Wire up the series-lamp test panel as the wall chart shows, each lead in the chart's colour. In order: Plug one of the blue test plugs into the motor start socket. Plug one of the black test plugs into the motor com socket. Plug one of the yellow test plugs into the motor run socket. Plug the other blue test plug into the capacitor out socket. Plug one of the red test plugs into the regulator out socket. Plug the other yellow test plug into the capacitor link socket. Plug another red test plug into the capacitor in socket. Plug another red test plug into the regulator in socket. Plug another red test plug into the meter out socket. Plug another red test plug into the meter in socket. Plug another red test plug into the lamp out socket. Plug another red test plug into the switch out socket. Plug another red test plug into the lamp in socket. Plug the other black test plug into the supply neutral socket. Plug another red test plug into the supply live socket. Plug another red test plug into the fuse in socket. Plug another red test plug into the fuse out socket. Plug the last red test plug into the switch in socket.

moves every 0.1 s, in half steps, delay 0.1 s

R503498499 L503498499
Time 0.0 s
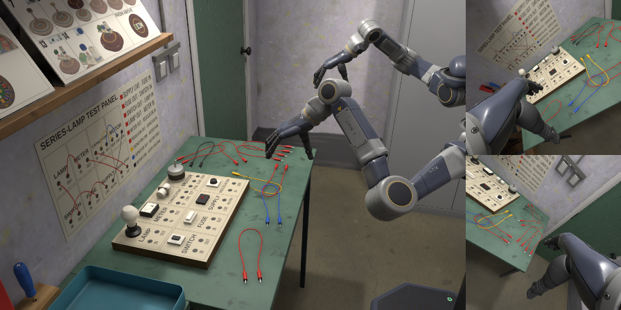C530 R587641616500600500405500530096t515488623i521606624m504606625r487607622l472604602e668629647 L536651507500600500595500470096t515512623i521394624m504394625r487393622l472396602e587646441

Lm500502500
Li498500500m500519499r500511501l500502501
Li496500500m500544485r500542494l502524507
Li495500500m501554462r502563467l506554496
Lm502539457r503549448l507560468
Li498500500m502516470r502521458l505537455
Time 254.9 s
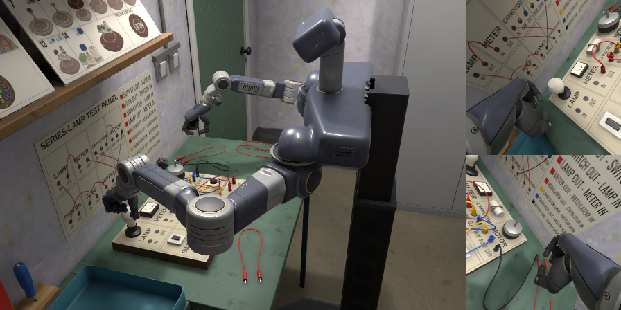C530 R456681605500600500401500487010t518529606i518565607m507543574r490541567l479539559e554651630 L417681479500600500574500433010t518471606i518435608m506457574r490459566l478461559e485627400

hold
B498502500
B493509500
B485519500
B477529500
B470537500
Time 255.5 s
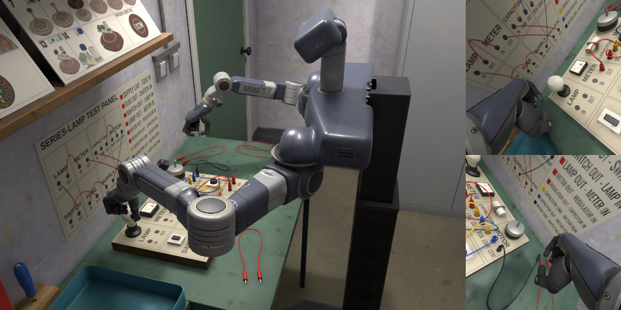C530 R458682599500600499401500487010t518529606i518565607m507543574r490541567l479539559e557651621 L419681474500600499574499432010t518471606i518435608m506457574r490459566l478461559e489627391

B465543500
B462547500
B461549499
B461548499
B463546500
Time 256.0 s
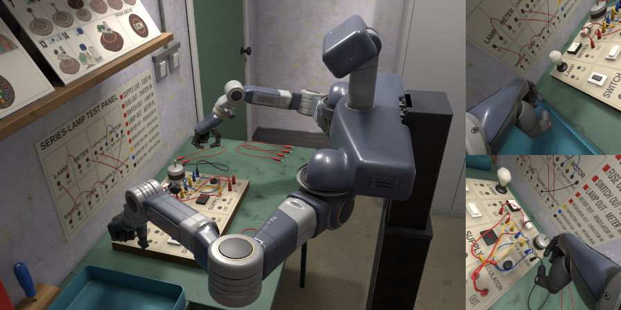C530 R470681569500600500401500487010t518529606i518565607m507543574r490541567l479539559e570651591 L431681443500600500574500432010t518471606i518435608m506457574r490459566l478461559e500627361

B467541500
B472534500
B479526500
B487516500
B495506500
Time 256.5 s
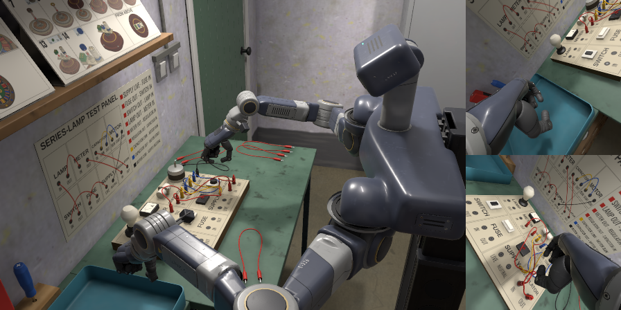C530 R479681545500600500401500487010t518529606i518565607m507543574r490541567l479539559e577651571 L440681420500600500574500432010t518471606i518435608m506457574r490459566l478461559e508627341

hold
hold
hold
hold
hold
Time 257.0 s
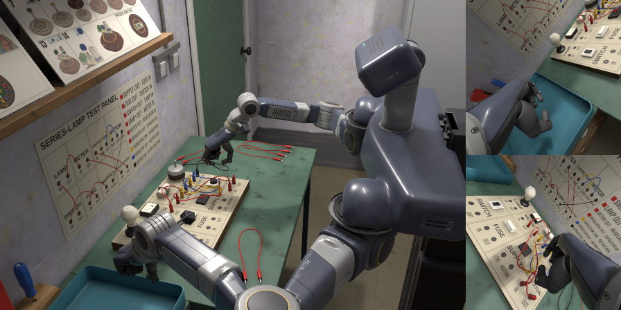C530 R479682546500600500401500487010t518529606i518565607m507543574r490541567l479539559e578651571 L440681421500600500574500432010t518471606i518435608m506457574r490459566l478461559e508627341

hold
hold
hold
hold
R509498482
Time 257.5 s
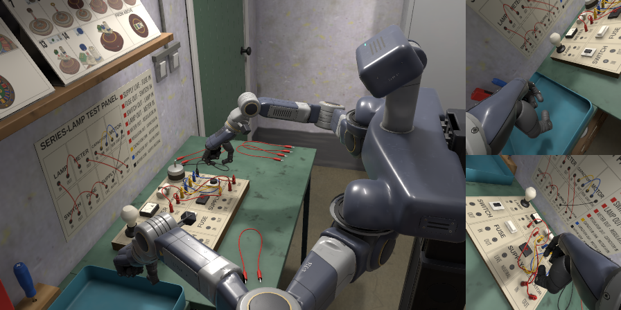C530 R479682545500600500401500487010t518529606i518565607m507543574r490541567l479539559e577651571 L440681420500600500574500432010t518471606i518435608m506457574r490459566l478461559e508627341

R518498460
R526504435500502500500
R533510416500504500500
R538514403500504500500e488502497
R540518398e480500496
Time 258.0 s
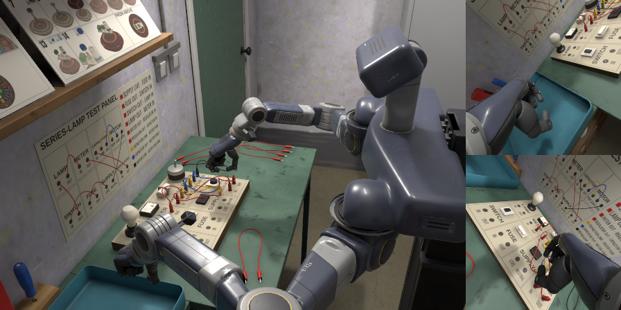C530 R485683530500600500401500489010t518529606i518565607m507543574r490541567l479539559e577652570 L440681420500600500574500432010t518471606i518435608m506457574r490459566l478461559e509627341

R538518397500502500500
R538520397500504500500
R540524398
R540526398500502500500e434512476
R538528399500502500500e424512468
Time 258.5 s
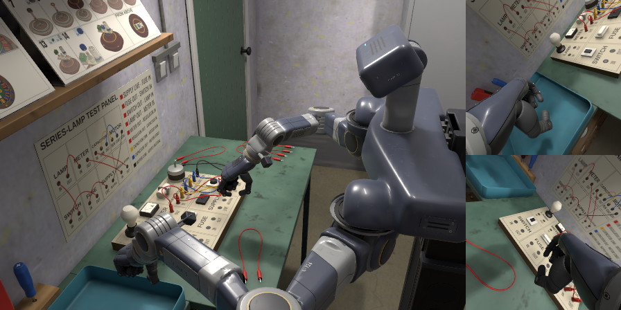C530 R495689502500600500400500492010t518529606i518565607m507543574r490541567l479539559e564655567 L440681420500600500574500432010t518471606i518435608m506457574r490459566l478461559e508627341

R538530399498504499500e416518456
R539534399e413524442
R539542399500502500500e413530432
R538550403500502500500e420534424
R535556411500504500500e434540422
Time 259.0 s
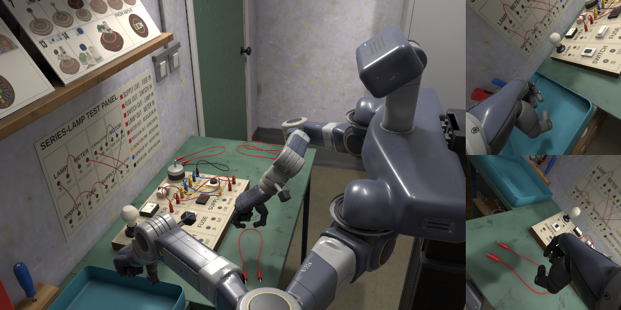C530 R505699474500600500400500494010t518529606i518565607m507543574r490541567l479539559e541662550 L440681420500600500574500432010t518471606i518435608m506457574r490459566l478461559e508627341

R529560432e459540435
R521560452e481534454
R512548475e496524477
R506532490e503514493
R503516499
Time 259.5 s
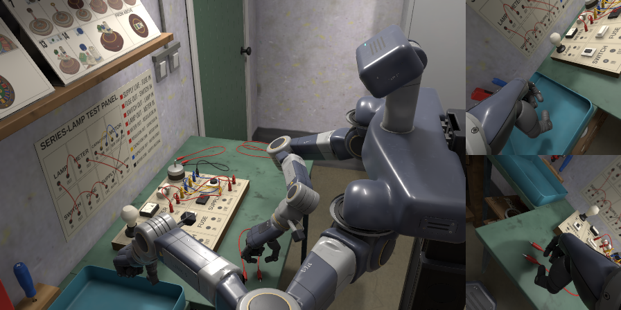C530 R511714460500600500400500496010t518529606i518565607m507543574r490541567l479539559e535670539 L440681420500600500574500432010t518471606i518435608m506457574r490459566l478461559e508627341

hold
hold
hold
R499512497
R495524496500502500500
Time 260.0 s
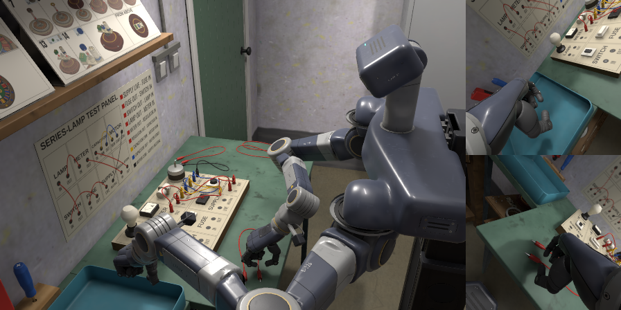C530 R510716459500600500400500496010t518529606i518565607m507543574r490541567l479539559e536671539 L440681420500600500574500432010t518471606i518435608m506457574r490459566l478461559e508627341

R496528499
R500526500
R502520501
R502512501
hold
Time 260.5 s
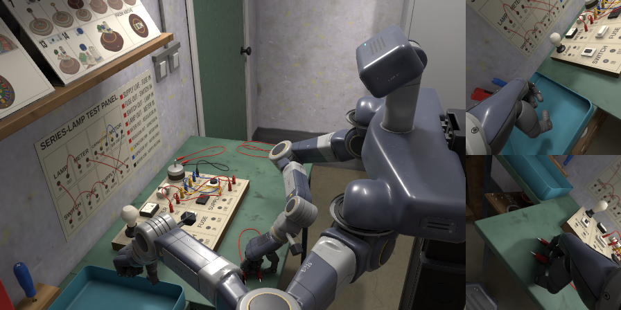C530 R510723459500600500400500497009t518529606i518565607m507543574r490541567l479539559e537673538 L440681420500600500574500432010t518471606i518435608m506457574r490459566l478461559e508627341

hold
Rt500504500i500497501
R504502501t500505500i500496501
R504502501i500496501
Ri500496500
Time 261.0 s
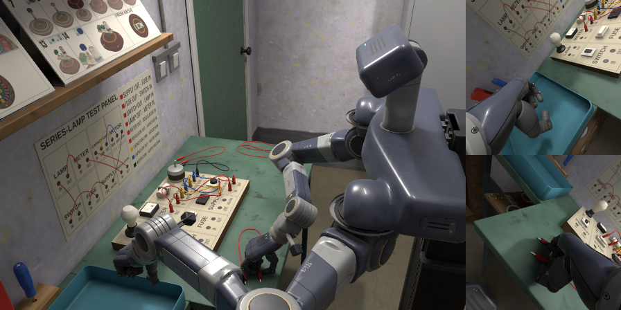C530 R509723459500600500400500497004t518534606i518561607m507543574r490541567l479539559e537673539 L440681420500600500574500432010t518471606i518435608m506457574r490459566l478461559e508627341

Rt500501500i501496500
Rt500501500i501496500
Rt500499500i500501500
Rt500503498i500496498m500500499r500500498l500500499
Rt501510495i501491495m500500497r500500497l500500497
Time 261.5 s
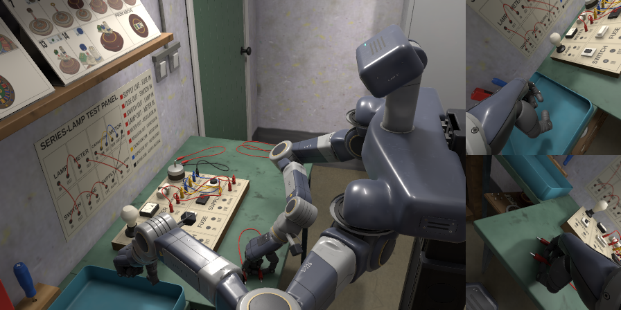C530 R509723459500600500400500497001t518534606i518559607m507543574r490541566l479539559e537673539 L440681420500600500574500432010t518471606i518435608m506457574r490459566l478461559e508627341

Rt502514492i503487493r500500497
Rt502512493i502489494m500500497r500500497l501500497
Rt502513494i503487494m500500497r500500497
R502498501m500500497r500500497l501501498
R501482503m500500497r500500497l500500498e492488503
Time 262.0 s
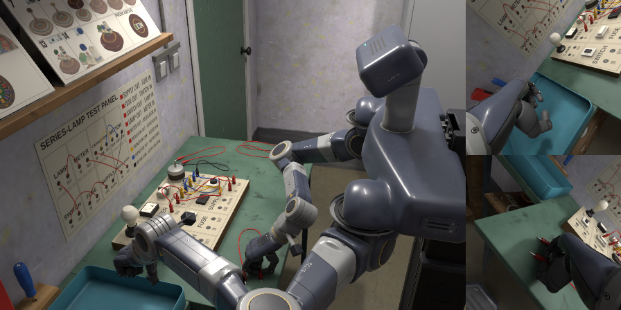C530 R509723459500600500400500497000t518537605i519557607m507543569r490540561l479540555e537673538 L440681420500600500574500432010t518471606i518435608m506457574r490459566l478461559e508627341

R494464509m500500497l500500498
R477440521502500501500t501513493m500500497r500501497l500500498
R457426539506500500500
R438430555514498501500i503487492m500500497r500501498l500501499e490440531
R423442564523498502500e486432525
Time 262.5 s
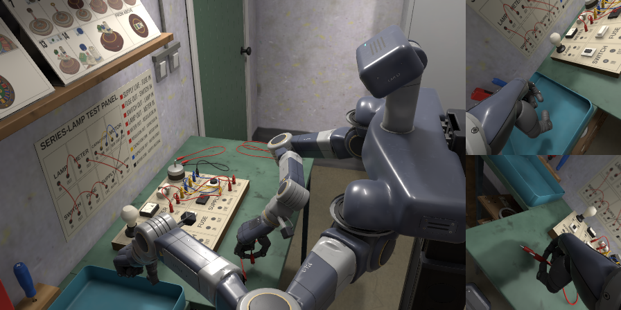C530 R500708467499600506400500496000t518537605i519557607m507543565r490541557l479540552e535663543 L440681420500600500574500432010t518471606i518435608m506457574r490459566l478461559e508627341

R417456570530498501500e485436516
R414468572534498500500m500502499r499501499l500501499e484444507
R411476573533498502500e486446503
R411482575533498504500e489456500
R413490575535498505500e489466496
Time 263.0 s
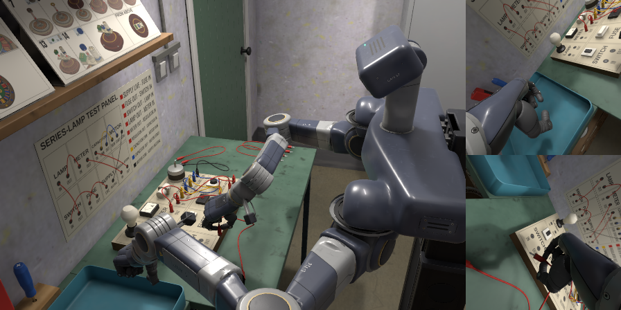C530 R476699488498594535400500494000t518537605i519557607m507545563r490542556l478541551e531648545 L440681420500600500574500432010t518471606i518435608m506457574r490459566l478461559e509627341

R413494575535496505500e487468490
R411500573533496502500e484474485
R412504571533498504500e481484477
R415508568535498505500e477492470
R418512567536496506500e478496468
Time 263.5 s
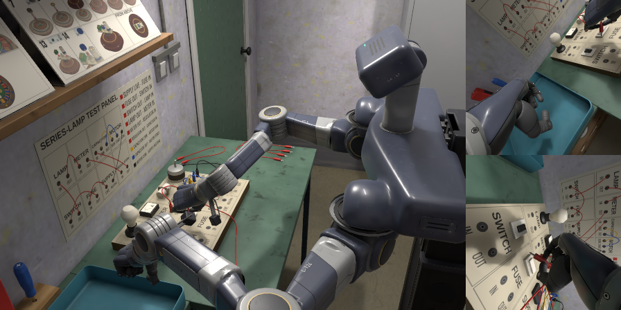C530 R451699508496578563400501492000t518537605i519557607m507545563r490542556l478541551e526642540 L440681420500600500574500432010t518471606i518435608m506457574r490459566l478461559e509627341

R425516559532496506500
R436520548526496504500
R451524537518498503500
R464526527511498504500
R480526514
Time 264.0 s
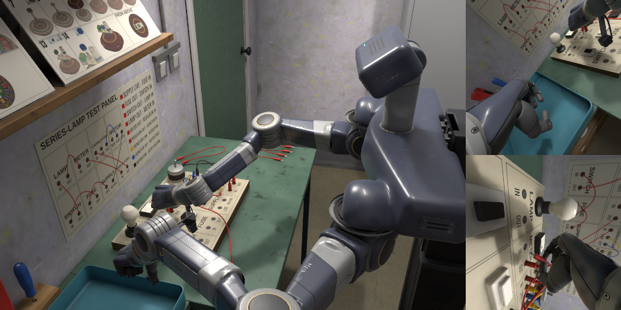C530 R434703521493562578400500491000t518537605i519557607m507545563r490542556l478541551e522645532 L440681420500600500574500432010t518471606i518435608m506457574r490459566l478461559e509627341

R491520505
R499510502
R502504501
hold
hold
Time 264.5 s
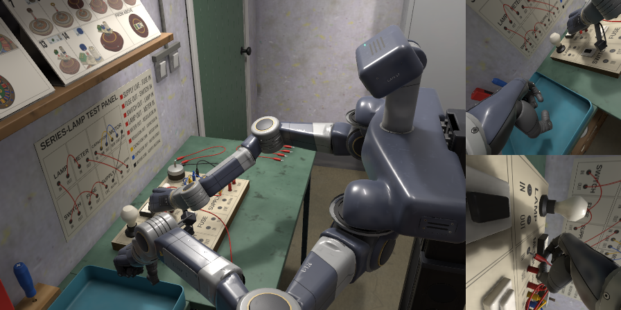C530 R433706522492562578401499490000t517537605i519557607m507545563r490542556l478541551e522647531 L440681420500600500574500432010t518471606i518435608m506457574r490459566l478461559e509627341

hold
R503496497
R503492497
R502492494
R500496494
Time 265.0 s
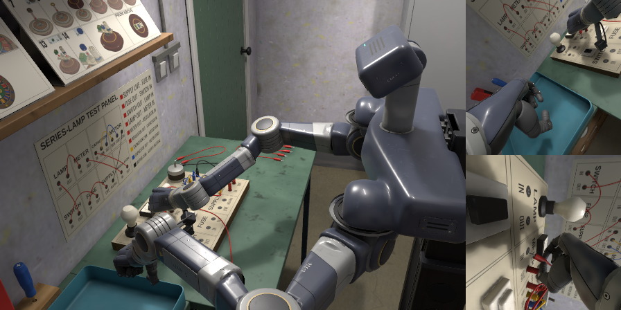C530 R433705522492562578401499490000t517537605i519557607m507545563r490542556l478541551e521646531 L440681420500600500574500432010t518471606i518435608m506457574r490459566l478461559e509627341

R502500494
R505504498
R505504498t503512494r500501499e498496495
R506502496
R506502496
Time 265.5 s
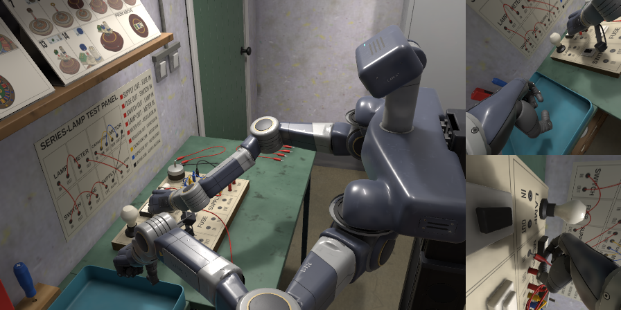C530 R433706520492562578401499490000t518537605i519557607m507545563r490543556l478542551e521646530 L440681420500600500574500432010t518471606i518435608m506457574r490459566l478461559e509627341

R505506498
R503506499
hold
hold
R502500494
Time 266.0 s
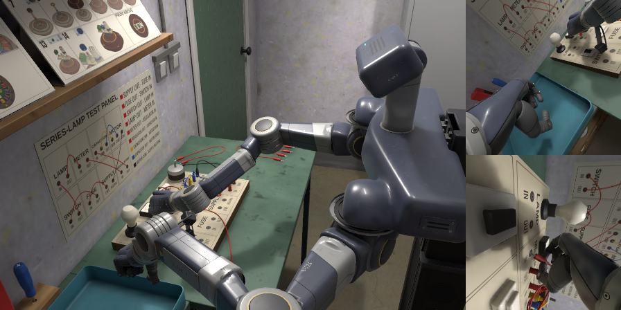C530 R433707520492562578400499490000t518537605i519557607m507545563r490543556l478542551e521646530 L440681420500600500574500432010t518471606i518435608m506457574r490459566l478461559e509627341

R504498489t502510495i503488492
R505498487498500499500t502508497i502490493
R506498485496500499500t502507497i502491494
R507500483494498498500t502507497
R507500483492498499500t502506498i502492495
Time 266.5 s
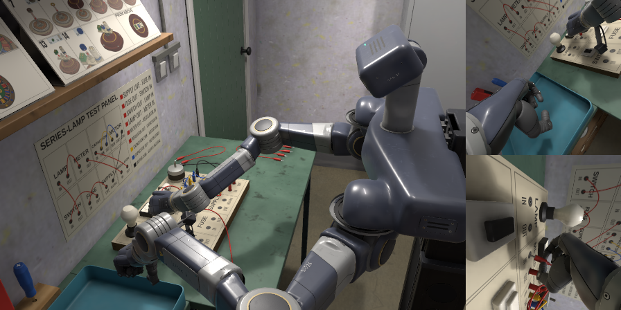C530 R434706517492563577401500490000t517536606i519557607m507545563r490543556l478542551e521646529 L440681420500600500574500432010t518471606i518435608m506457574r490459566l478461559e509627341

R507502483487500499500
R506502485487500499500
R506502491492500499500i501493495
hold
hold
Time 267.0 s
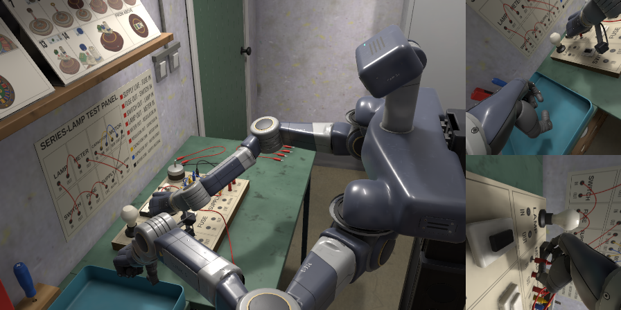C530 R434706514492569572401499490001t518535606i519557607m507545563r490543556l478542551e521646530 L440681420500600500574500432010t518471606i518435608m506457574r490459566l478461559e509627341

hold
hold
R502504501t501512493i502489494m500499501r500500501l500500501
R504508501t502519488i504483489
R504514500t502520487i504482488
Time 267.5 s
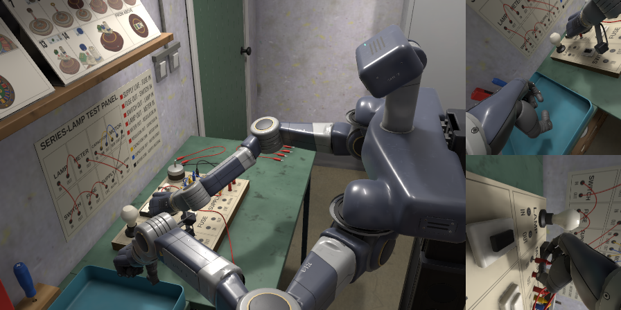C530 R434707514492569572401499490000t518536606i518557607m507545563r490543557l478542551e521647530 L440681420500600500574500432010t518471606i518435608m506457574r490459566l478461559e509627341

R506518500t502521487i504481487r500500499
R506516500t503520487m500501499l500500499
R509518499
R506520500
R504520500
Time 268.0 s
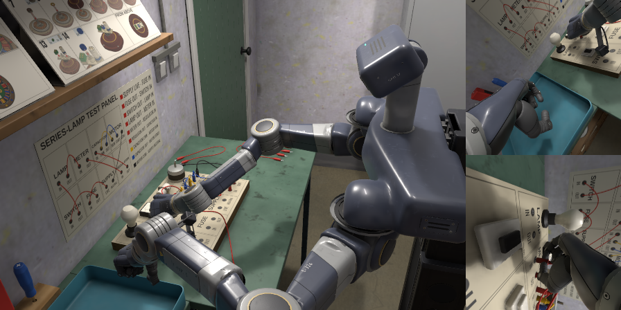C530 R434709513492569572401498490000t516537605i519558608m507545563r490543556l478542551e521648529 L441681420500600500574500432010t518471606i518435608m506457574r490459566l478461559e508627341

R504522500
R506522500
R504520500
R505520498
hold
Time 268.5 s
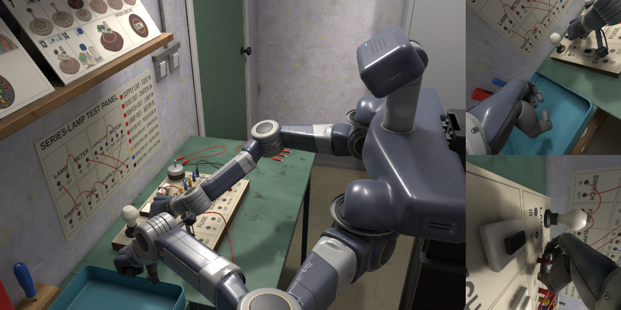C530 R434710514491569572401498490000t515537605i519558608m507545563r490543556l478542551e521649529 L441681420500600500574500432010t518471606i518435608m506457574r490459566l478461559e508627341

hold
hold
R504510500500500496500t505517490i504481487m500499501r500500501l501500501
R503500499t504508496i502491493m500499505r500499504l501500503
R503498499t503497500i500502498m500497508r500498508l501498507
Rt502493502i499507499m499500507r500499506l500498504
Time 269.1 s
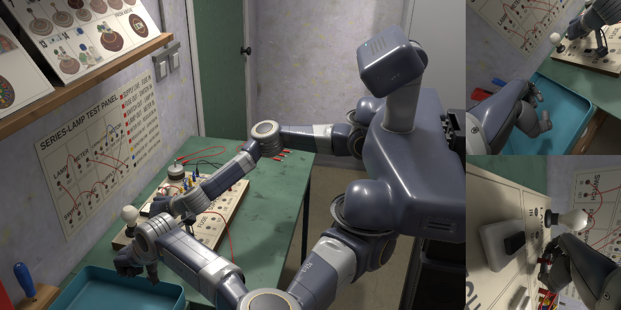C530 R434710514493569572400500490000t516536605i519558608m507544566r490542558l478541553e521649529 L440682420500600500574500432010t518471606i518435608m506457574r490459566l478461559e508627341

Rt502492503i499507500m499500506r500499504l500499502 L511496500500506500500
R504494500502500501500t500495501i499505501m500501504r500500504l500500502 L517496500500516500500
R506478490r500500504 L522500509500526500500
R509458478m500500501r500500504 L526504521500536500500
R515430474i500499500r500499501l501500501 L528506528500542500500
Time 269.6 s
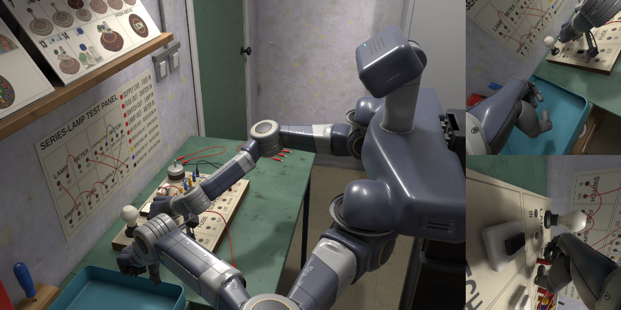C530 R435707511493569572401500490010t518529606i518565608m506544574r490541566l478540558e520647528 L444682421500600500563500422010t518471606i518435608m506457574r490459566l478461559e509631340

R523406481e499450513 L529506531500546500500e480528512
R536398506494502500500r500500499l500500501e513442537 L531506529500548500500e477524521
R550404532488502497500e534448563 L533506532500550500500e477524521
R559424551478500496500e551464582 L534508535500552500500e483514515
R567444560467500496500e569482593 L536510535500552500500e471526531
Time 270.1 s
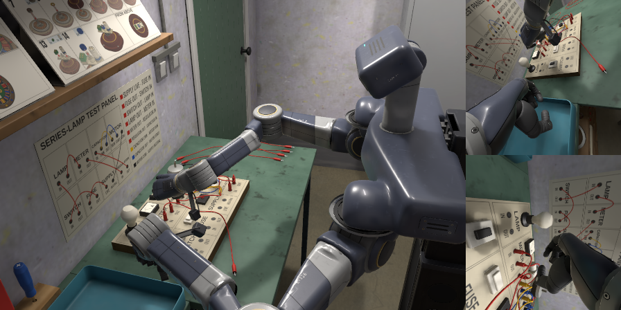C530 R444683512493573568401500490010t518529606i518565608m506544574r490540567l478540559e527634542 L451684429500600500523500403010t518471606i518435608m506457574r490459566l478461559e504637345

R570464568461502495500l501499500e585498596 L539512539498552499500e468534537
R570478575457502494500e596512589 L540514539498554499500e467524541
R570490579457502494500e605528582 L540514539500554500500e469518541
R572498580457502496500e612538570 L542516540501554498500e467514547
R569506576455500495500e612546555 L544518541501554498500e468512550
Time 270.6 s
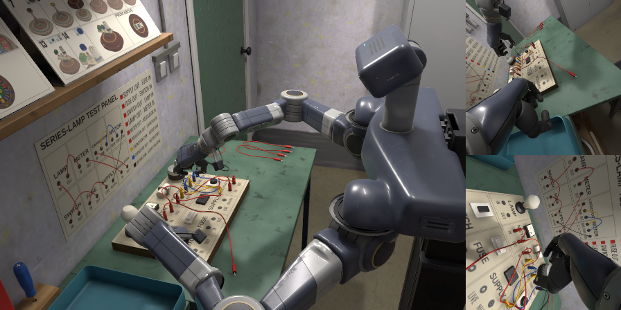C530 R462677530497593536400500490010t517529606i518565608m506544574r490540566l479539559e554638565 L461687439500600500472500404010t518471606i518435608m506457574r490459566l478461559e496643355

R565510570457500496500e602552536 L544518541500554500500
R555514556463502496500e582546521 L542520540500554500500
R546514542469502497500e562536511 L543522538500554500500
R535512526482500497500 L544524536500554500500
R524506516492500499500 L540524535500554500500
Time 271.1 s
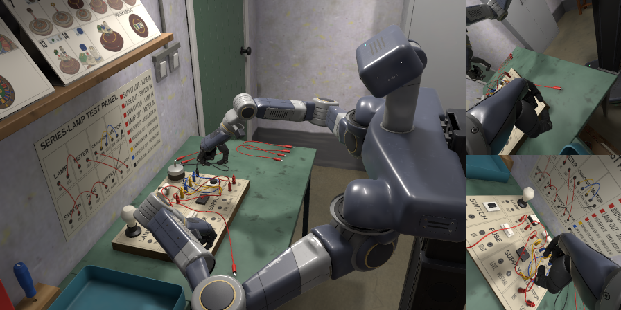C530 R477681544500600502400500491010t517529606i518565608m506544574r490540566l479539559e576649571 L473693450500600500428500431010t518471606i518435608m506457574r490459566l478461559e488646370

R512504507 L538528534500554500500
R506500502498500499500 L540530535500554500500e480504572
L542536536500554500500e486508574
L542544536500550500500e491514574
L537556532500538500500e497524561
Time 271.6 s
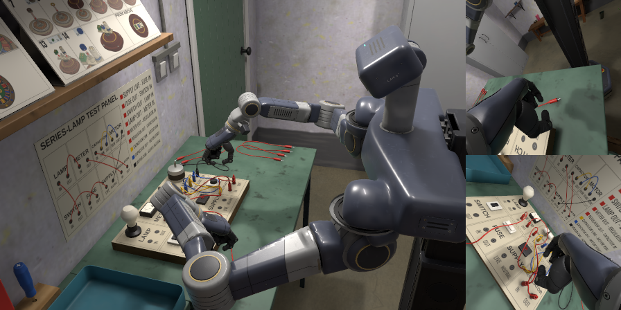C530 R479681545500600500400500491010t517529606i518565608m506544574r490540566l479539559e578650571 L484702461500600500403500475010t518471606i518435608m506457574r490459566l478461559e484649389

L531560525500524500500e501526546
L518550514
L509536504500502500500
L503516499
hold
